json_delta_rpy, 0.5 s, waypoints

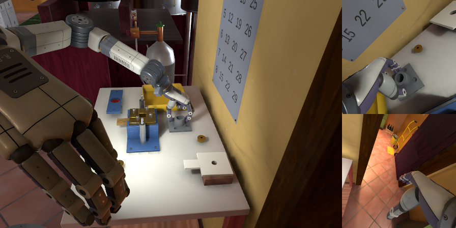R 624 -35 398, 0 0 -100, 100 0 0, 96, tips 15 -12 123, 21 106 124, 4 106 125, -13 107 122, -28 104 102. L 524 603 37, 0 0 -100, -90 -44 0, 52, tips 15 -13 124, 24 -80 126, 7 -80 125, -10 -41 61, -21 -39 56. Base. Camera 785 -161 598, -30 77 -56, 92 38 3

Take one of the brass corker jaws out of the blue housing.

{"right": {"position": {"x": -0.2, "y": -0.1, "z": 0.3}}, "left": {"position": {"x": -32.0, "y": -32.1, "z": 80.1}, "rotation": {"roll": 0.9, "pitch": -1.9, "yaw": 1.5}, "grip": 0.41, "thumb": {"thumb_x": -0.1, "thumb_y": -5.2, "thumb_z": 0.0}, "index": {"index_x": 0.0, "index_y": 5.1, "index_z": 0.0}, "middle": {"middle_x": -0.2, "middle_y": 4.8, "middle_z": 0.0}, "ring": {"ring_x": 0.0, "ring_y": 0.7, "ring_z": 5.0}, "little": {"little_x": 0.8, "little_y": 0.4, "little_z": 2.8}}, "base": {"forward": 0.1, "left": 0.0, "turn_left": 0.0}}
